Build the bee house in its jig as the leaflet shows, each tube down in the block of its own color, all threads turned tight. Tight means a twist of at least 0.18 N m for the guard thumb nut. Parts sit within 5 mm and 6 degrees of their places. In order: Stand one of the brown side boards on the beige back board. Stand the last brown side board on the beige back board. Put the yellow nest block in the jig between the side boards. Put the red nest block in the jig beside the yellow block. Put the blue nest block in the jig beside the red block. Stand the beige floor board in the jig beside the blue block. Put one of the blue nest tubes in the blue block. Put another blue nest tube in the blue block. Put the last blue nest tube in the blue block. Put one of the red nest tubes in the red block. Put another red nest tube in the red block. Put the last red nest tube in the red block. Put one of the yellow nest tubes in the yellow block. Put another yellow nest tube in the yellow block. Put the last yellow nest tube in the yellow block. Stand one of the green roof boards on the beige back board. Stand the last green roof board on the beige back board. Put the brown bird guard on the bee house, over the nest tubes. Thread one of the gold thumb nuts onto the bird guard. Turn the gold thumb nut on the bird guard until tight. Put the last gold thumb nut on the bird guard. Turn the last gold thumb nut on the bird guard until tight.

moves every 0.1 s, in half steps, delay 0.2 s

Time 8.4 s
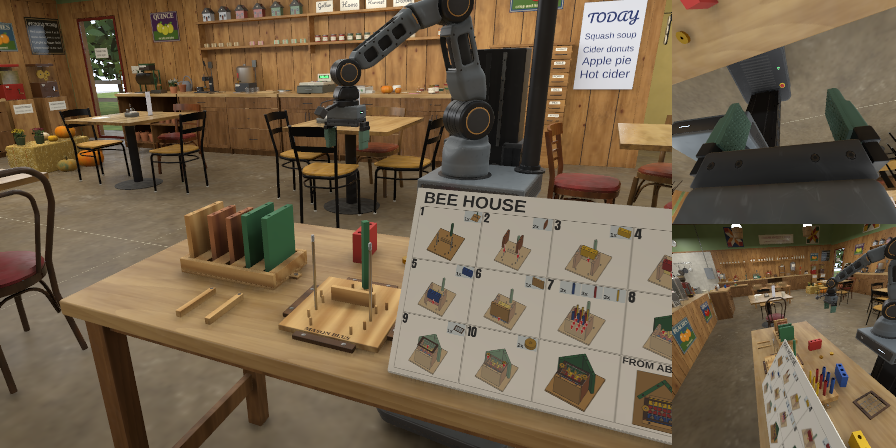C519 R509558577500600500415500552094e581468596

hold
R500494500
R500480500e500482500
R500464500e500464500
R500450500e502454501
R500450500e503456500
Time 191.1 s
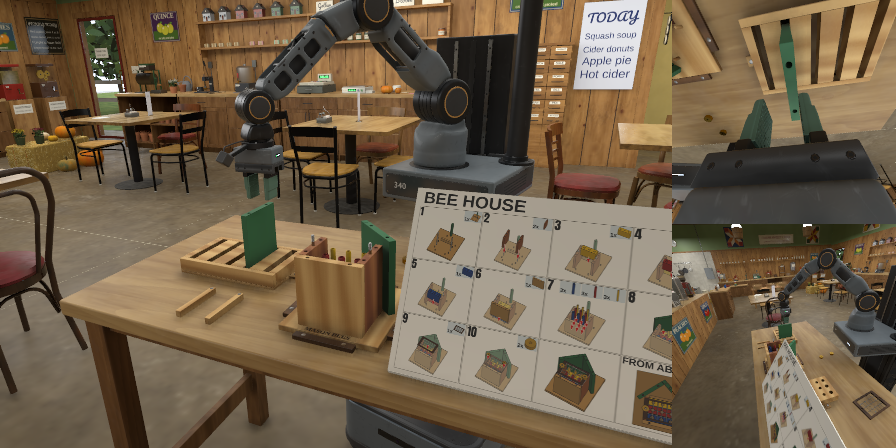C519 R458572505500600499409501541035e520475537

R496508503500502500500
hold
hold
hold
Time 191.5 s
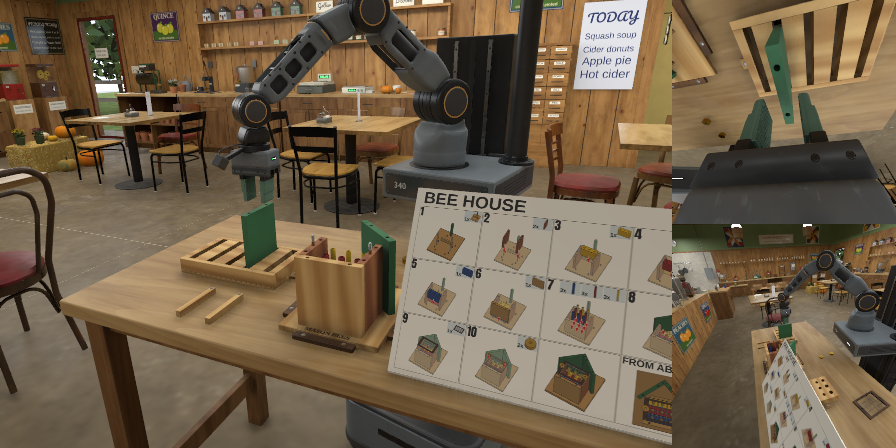C519 R457574506500600499409500542035e519476537

R502492501
R502488501
R502494501
R502504501
R500508500
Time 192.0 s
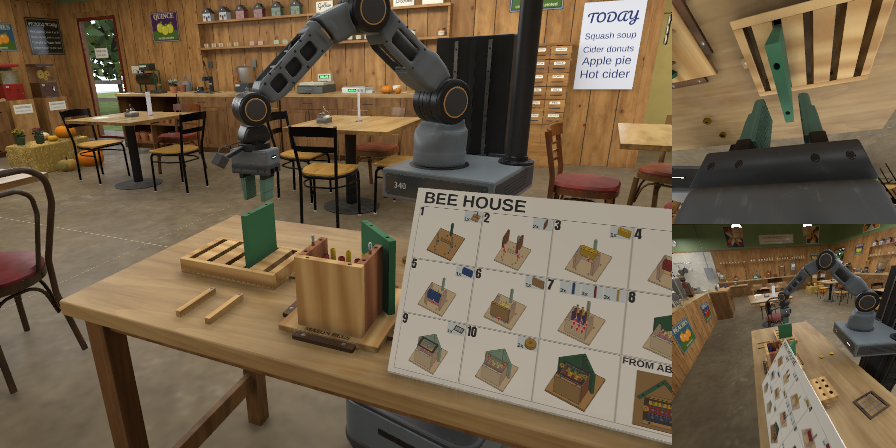C519 R457572506500600499409500542035e519475537

R500506500
R500504500
hold
hold
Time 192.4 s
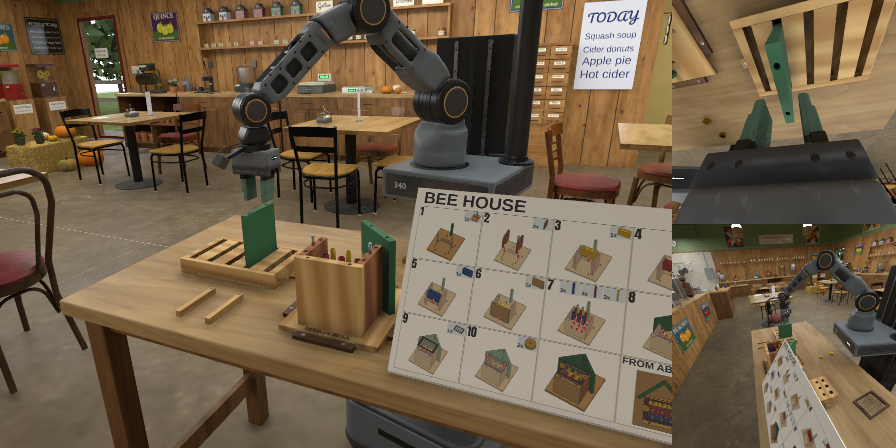C519 R457574506500600499409500542035e519476537

hold
R500510500
R500524500
R500536500
R500542500
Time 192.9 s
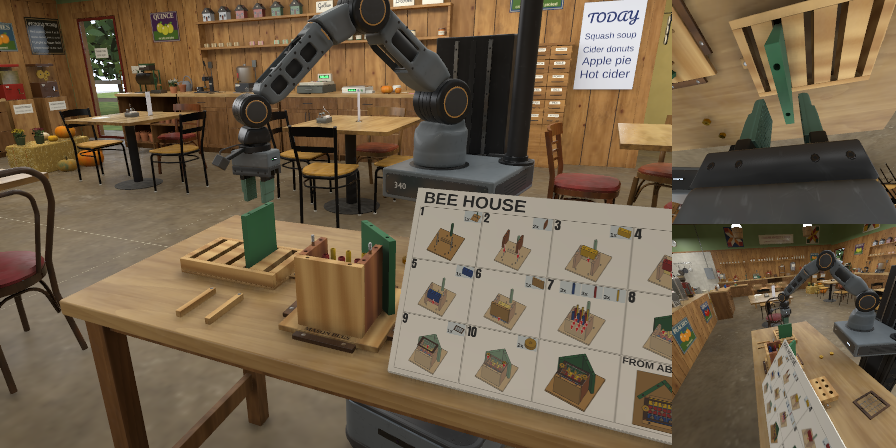C519 R457575506500600499409500542035e518477537

R500536500
R500526500
hold
R500504500
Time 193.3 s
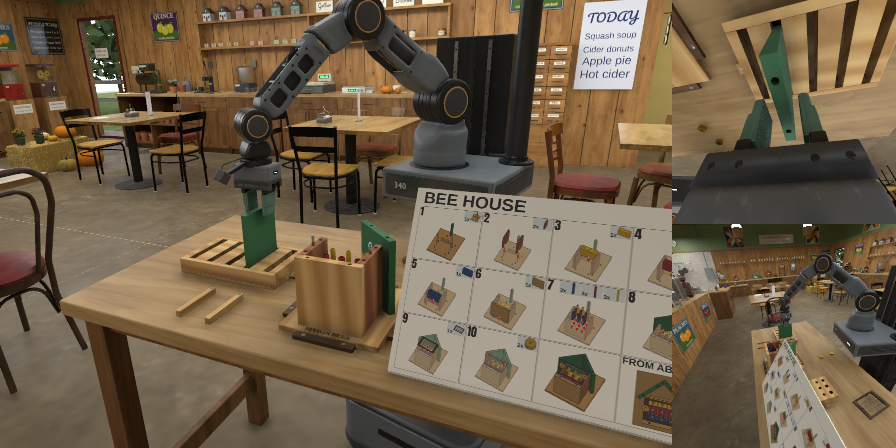C519 R457582506500600500409500542035e516480536

hold
R500500500500502500472
hold
hold
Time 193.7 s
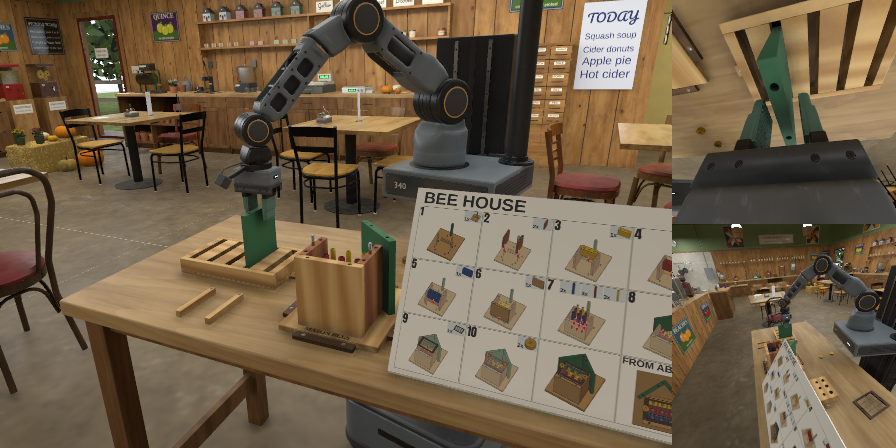C519 R457584506500600499410500543035e515481535

hold
hold
hold
hold
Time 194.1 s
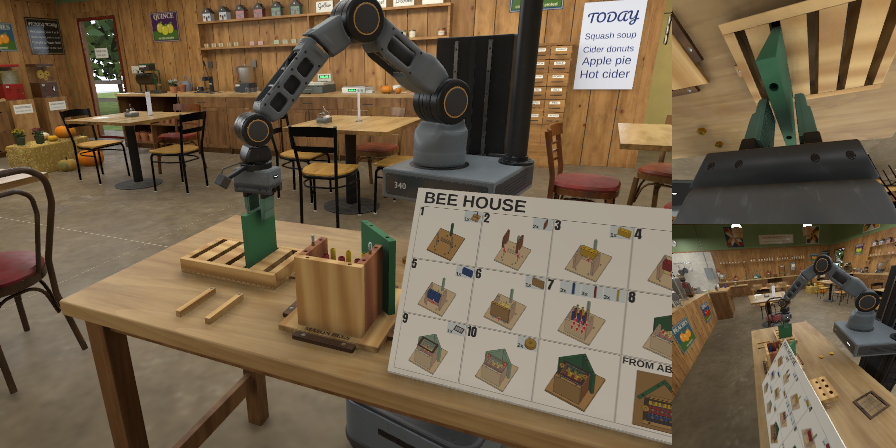C519 R457584506500600499410500543019e515481535

hold
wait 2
R500488500
R500472500
R500456500
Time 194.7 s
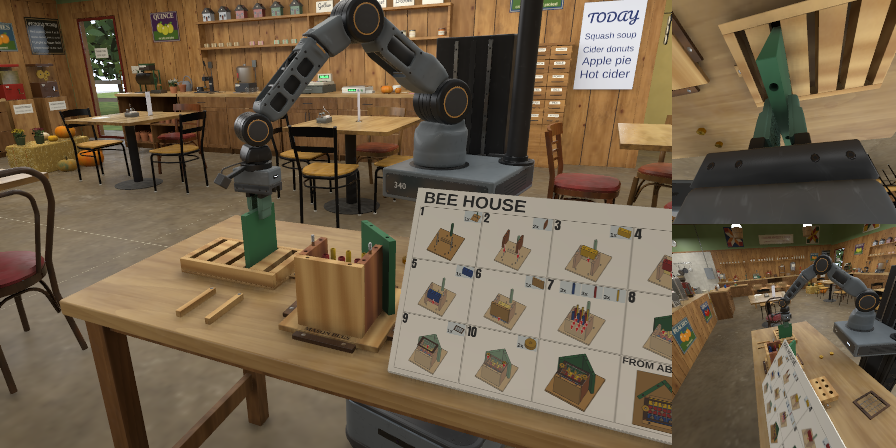C519 R457584506500600500410500543013e515480535

R503448499
R508442493500504500500
R519440486500510500500
R541448468500522500500
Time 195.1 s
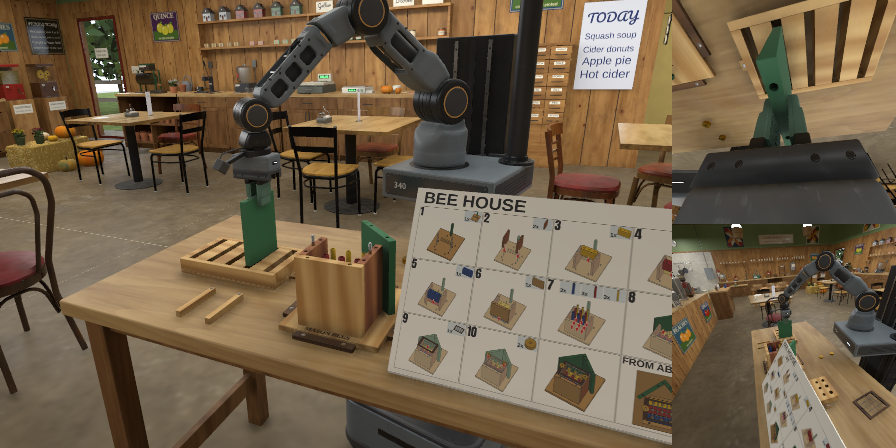C519 R458573506500600499410500544014e519475537

R559462451500532500500
R571478441500536500500
R574488441500538500500
R573496442501538498500
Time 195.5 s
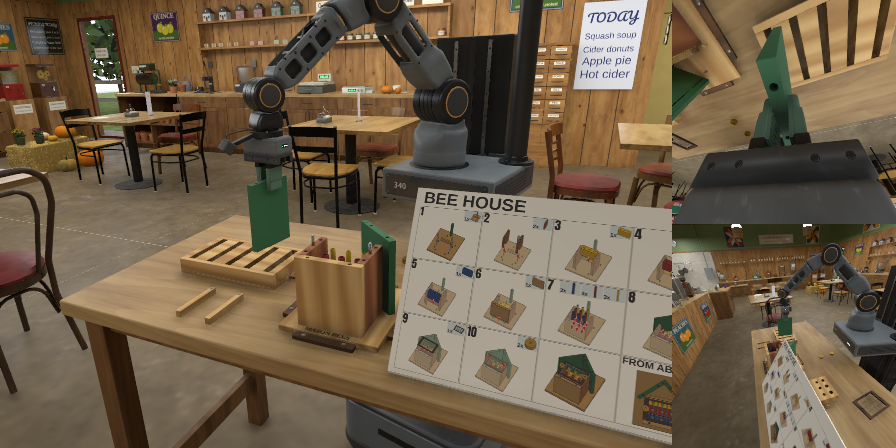C519 R469565497499600500421500561013e528469535

R574500441501538498500
R574502441498540499500
R573502442498540499500
R569504447500536500500
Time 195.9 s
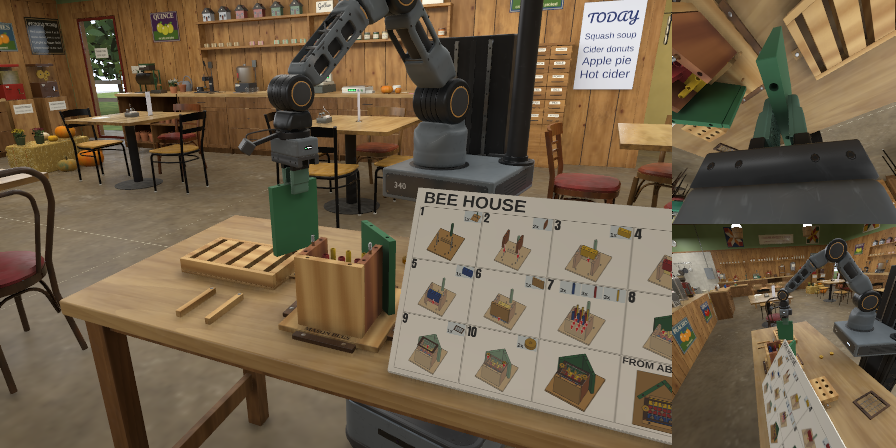C519 R482565486500600500438500578013e534467532

R562506450500532500500
R549508461500526500500
R534510471498518499500
R520518481498510499500
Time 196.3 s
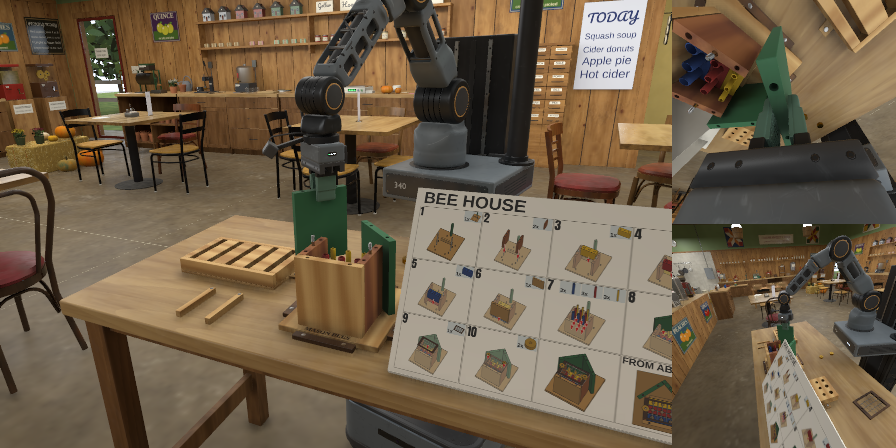C519 R497566474500600500461500592013e541466526

R512526486500504500500
R510530487
R511530483
R510526487
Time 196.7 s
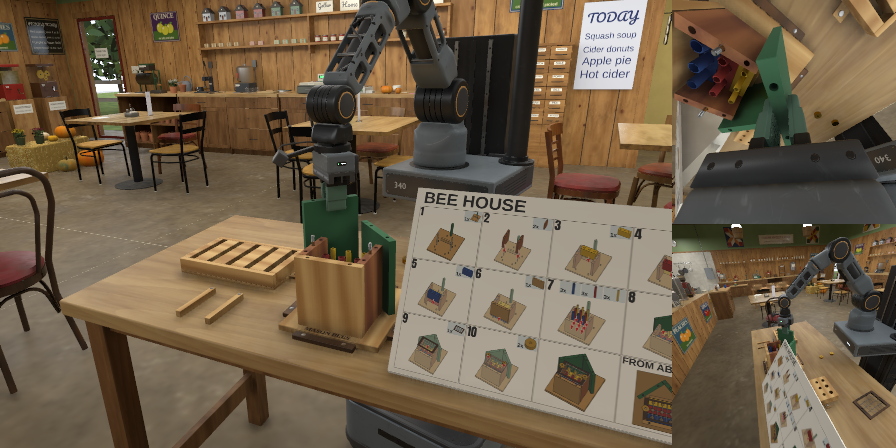C519 R500570471500600500466500594013e541467524

R505520491
R501514498
R500506500
R500502500
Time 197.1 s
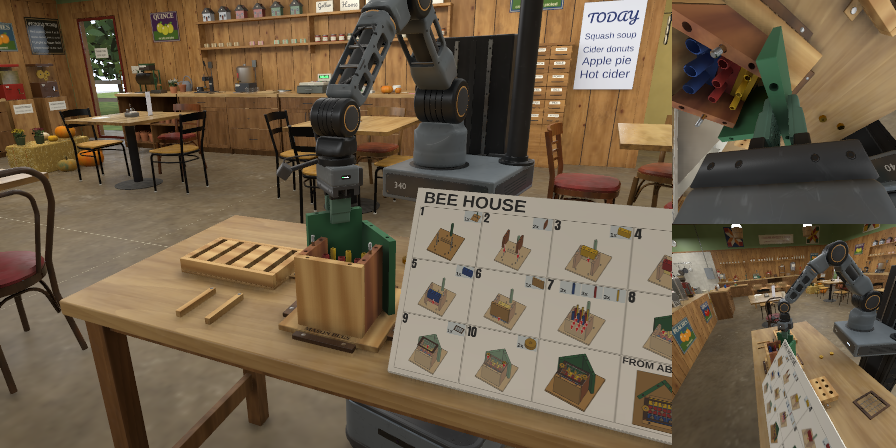C519 R502575469500600500465500594013e540471520

hold
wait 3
R500502500
R500504500
R500508500
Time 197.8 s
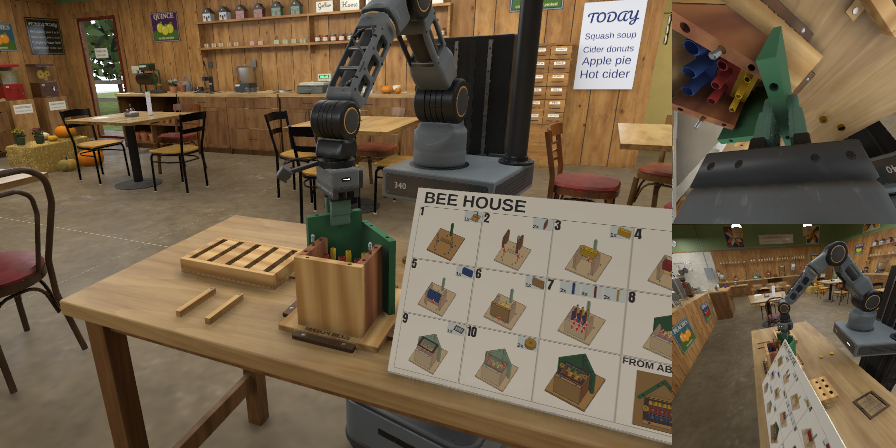C519 R502576469500600500465500594013e539471520

R501510498498500499500
R501512498
R500510500
R500510500
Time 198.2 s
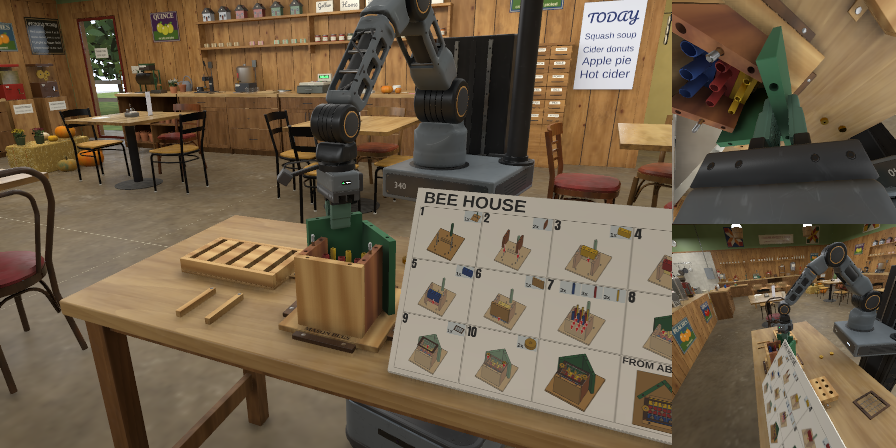C519 R502578468500600499465501594013e539472519

R500510500
R500510500
R500510500
R500510500
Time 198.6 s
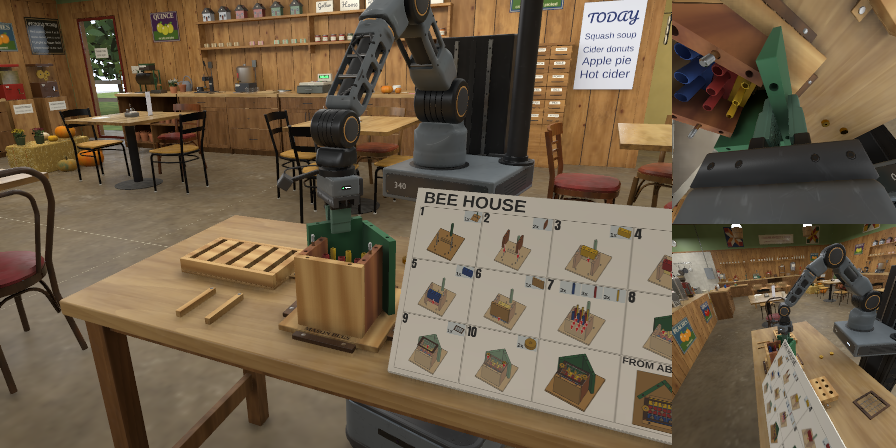C519 R502580468500600499465501594013e538473518

R500510500
R500508500500500500510
R500504500500500500508
hold
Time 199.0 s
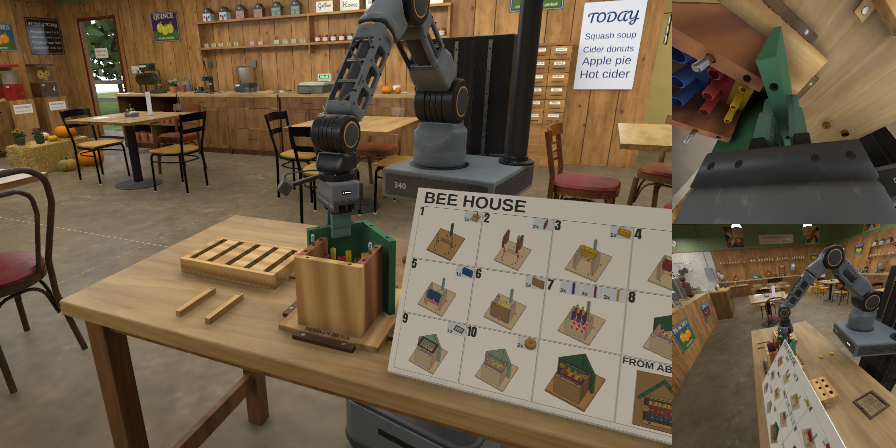C519 R502582468500600499465501594014e538474517

R500500500
hold
hold
hold
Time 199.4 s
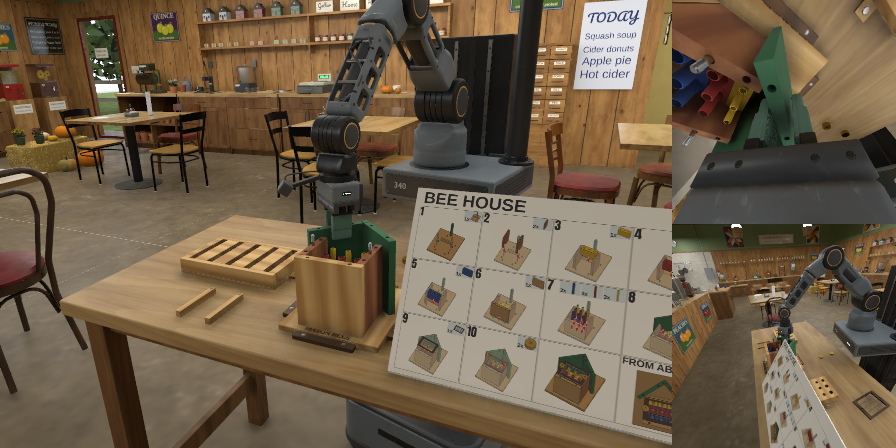C519 R502582468500600499465501594021e538474517

hold
hold
hold
R500486500
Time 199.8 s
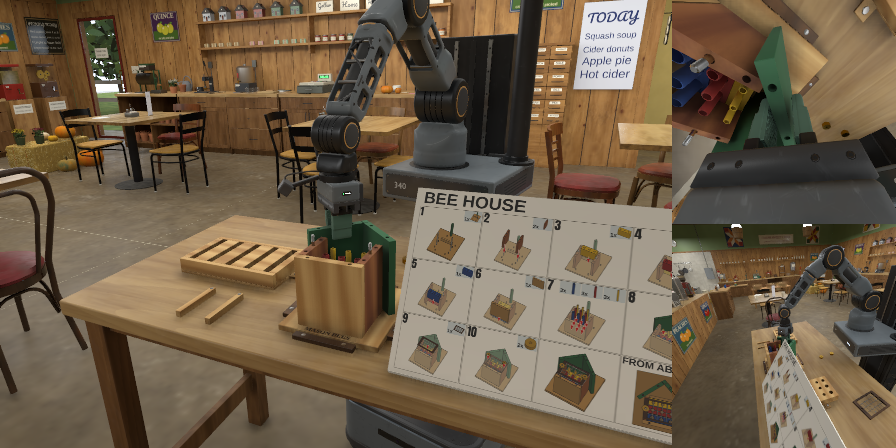C519 R502582468500600499465501594021e538474517

R500472500
R502456501
R506450501500498500540
R529452502500494500540
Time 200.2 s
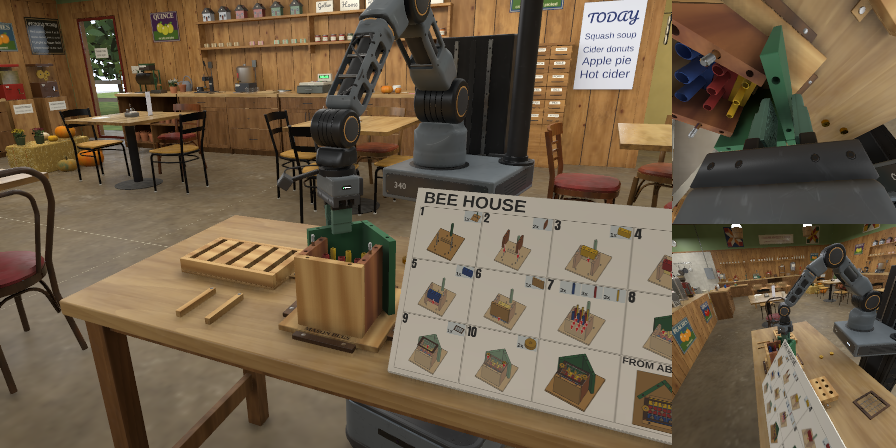C519 R502577468500600499465501594021e539472519

R556466506500488500540
R584488510500482500540
R603508512500478500540
R611524511500476500540
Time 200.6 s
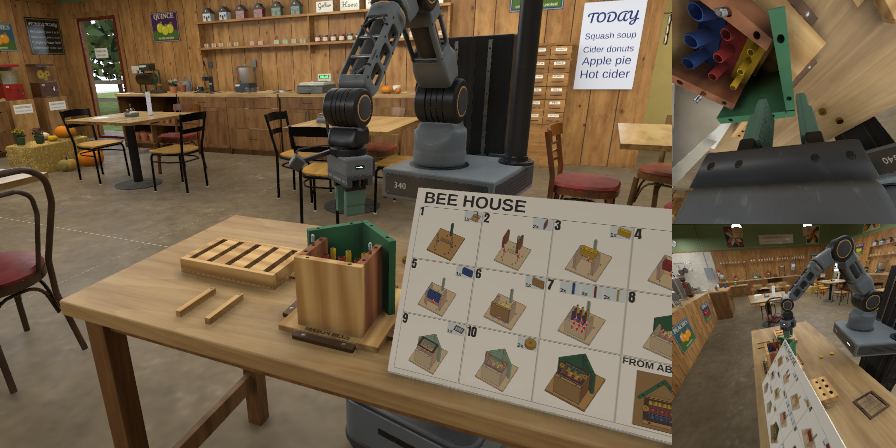C519 R510570469500600499460501592035e544467523

R610530513500476500540
R608534512501476498537
R608536512501478498500
R608538512500478500500
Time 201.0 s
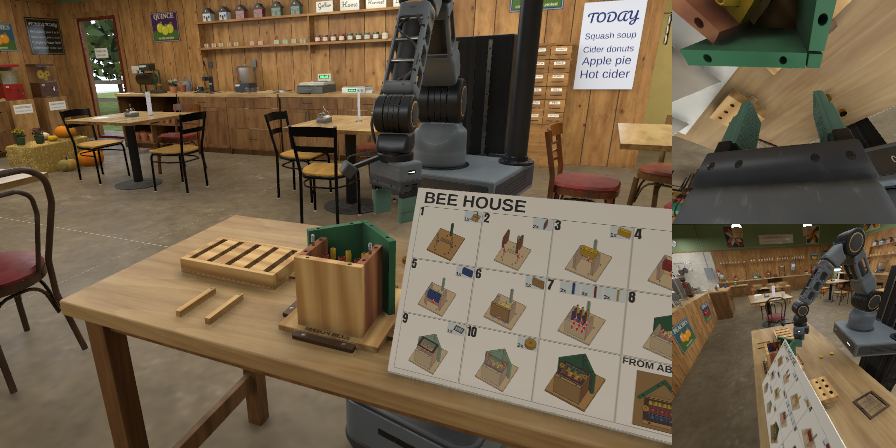C519 R536576472500600499443500582075e556462523

R608536512500476500500
R608536512500476500500
R608536512501476498500
R608536512501478498500
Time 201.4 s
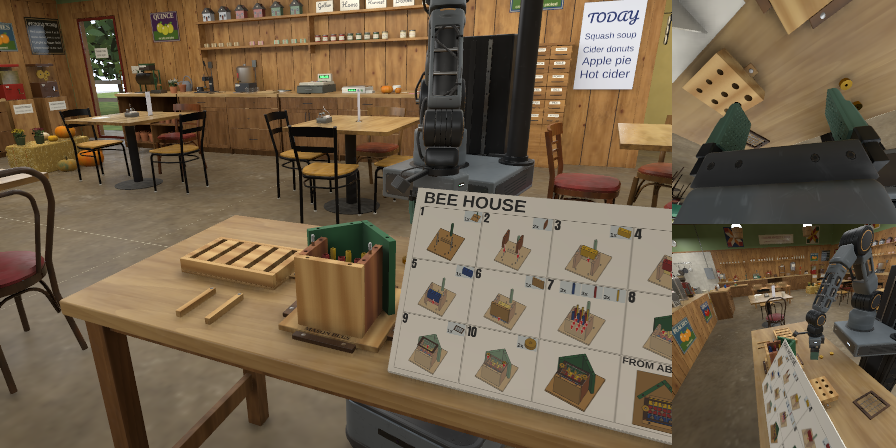C519 R555583474499600499432500573094e562463521

R608536512501478498500
R608538512498476499500
R608538512498476499500
R608538512500476500500
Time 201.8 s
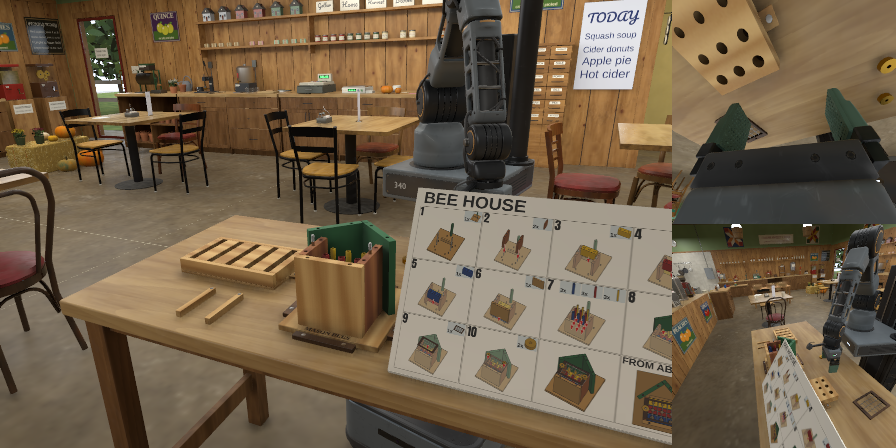C519 R581592477500600500419500559094e577467515

R607536509501478498500
R607538509501478498500
R607538509501478498500
R603540509500478500500
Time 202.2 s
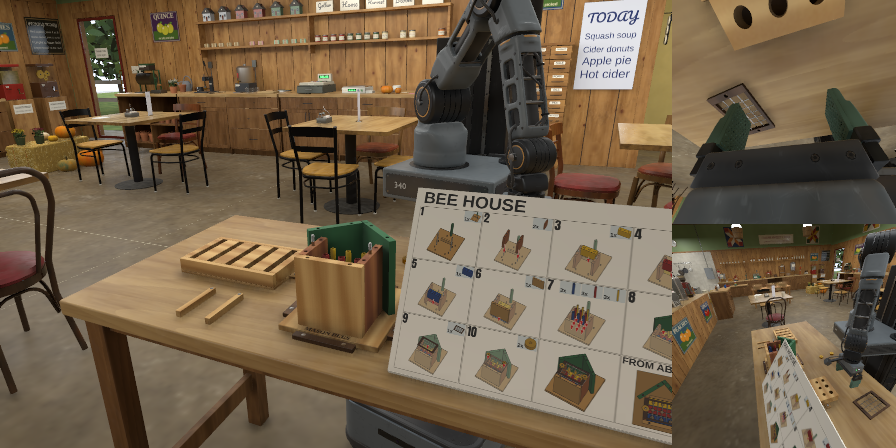C519 R603599479500600500411500545094e591473511

R592538508498480499500
R574534507499484497500
R554528505501488498500
R535522503500492500500
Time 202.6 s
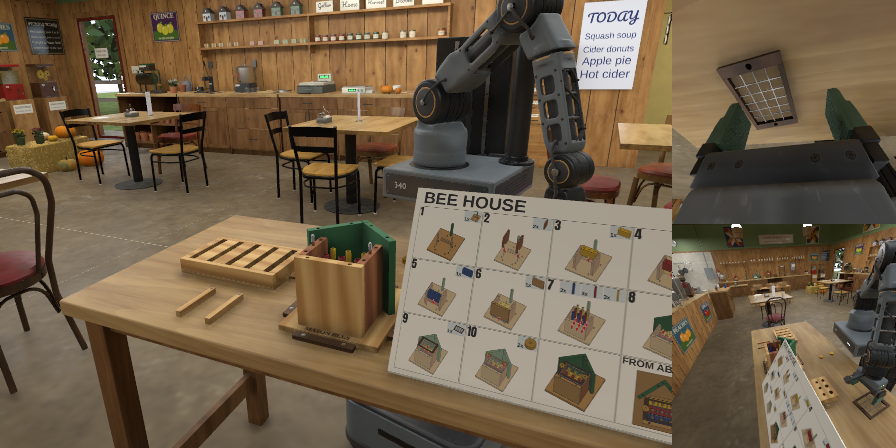C519 R622607481500600499405500532094e604480511

R522516501500496500500
R512512500
R503508499
hold
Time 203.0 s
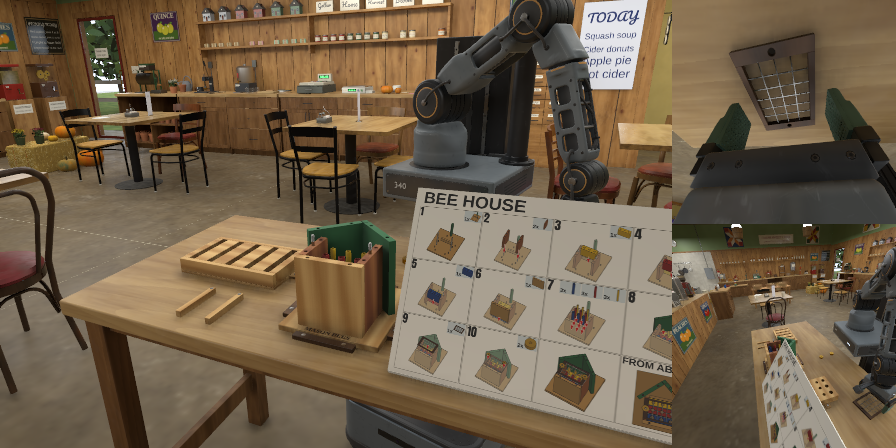C519 R627611481499600500404500528094e608484510

hold
R500500500
hold
R500500500500498500500
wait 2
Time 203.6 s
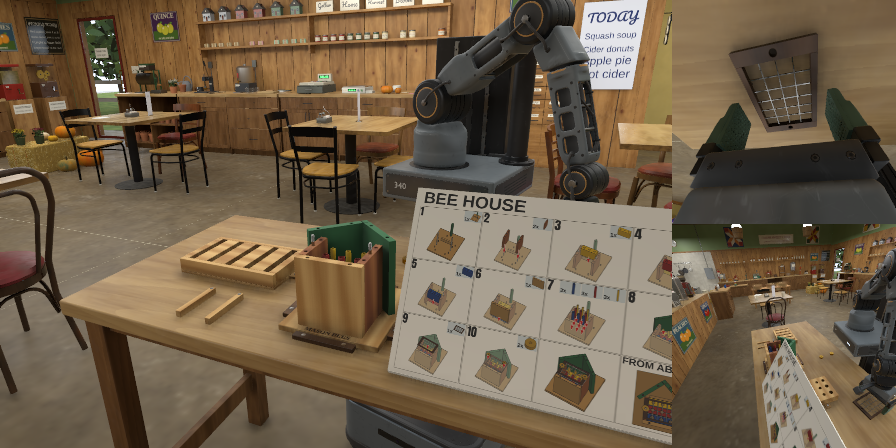C519 R627611481500600500404500528094e608485510

R500514500
R500526500
R500530500
R500526500
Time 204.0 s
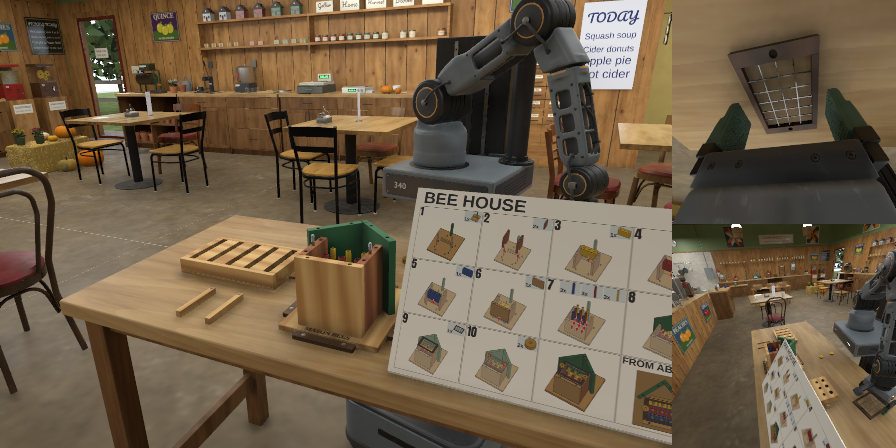C519 R628614481500600500404500527094e609487509

hold
R500506500
hold
R500500500500500500484
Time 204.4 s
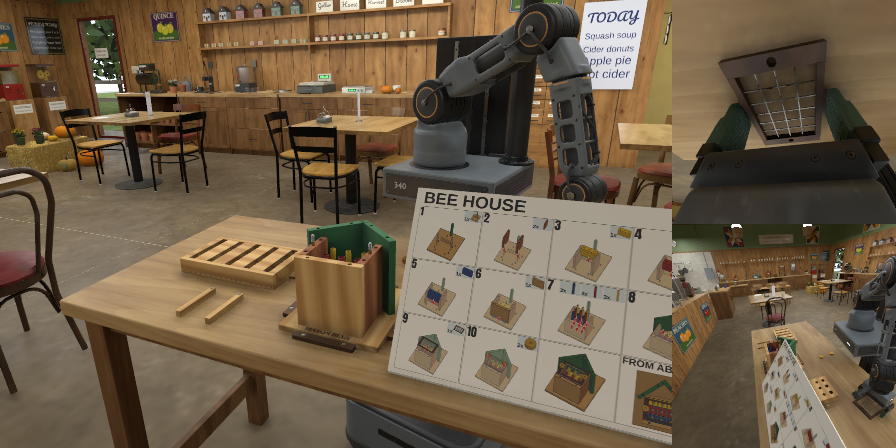C519 R628618481500600500404500527094e610490507

hold
hold
hold
hold
hold
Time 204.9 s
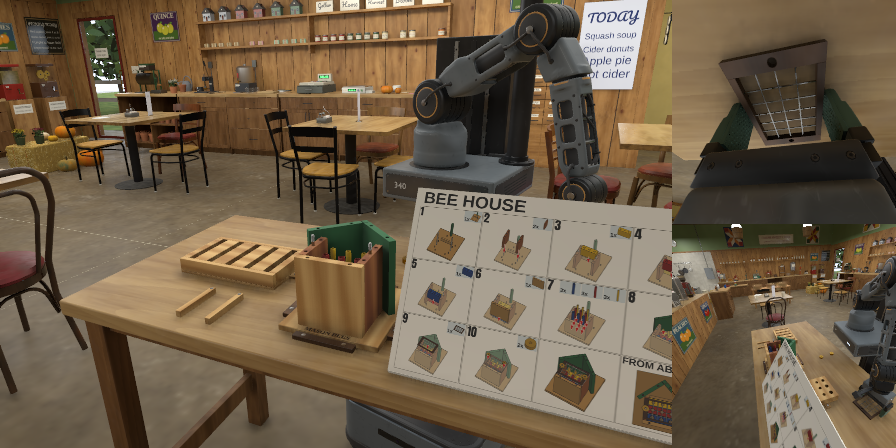C519 R628618481500600500404500527084e610490507

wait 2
R500486500
R498470499
R496442500500498500500
R488422500500496500500
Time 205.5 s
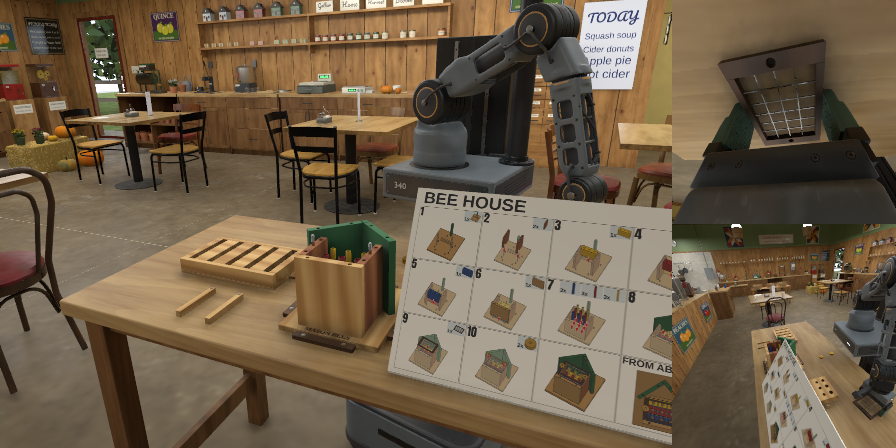C519 R628616481500600500404500527083e609487508

R472408496500492500500
R453406494500486500500
R434416491502480501500
R419430489502474501500
